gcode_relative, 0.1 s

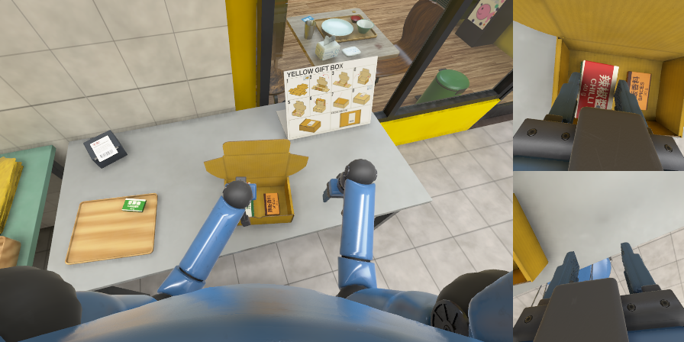R 454 -268 909, 14 0 -99, 0 -100 0, 60. L 478 54 917, 50 0 -86, 0 -100 0, 49. Base. Camera 94 6 1683, 52 0 -86, 1 -100 0

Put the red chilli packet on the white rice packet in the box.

T2 G91 G1 X0.0 Y0.0 Z0.0 A0.0 B0.0 C0.0 S47.3
M100 (base) 6.3 -11.3 1.5
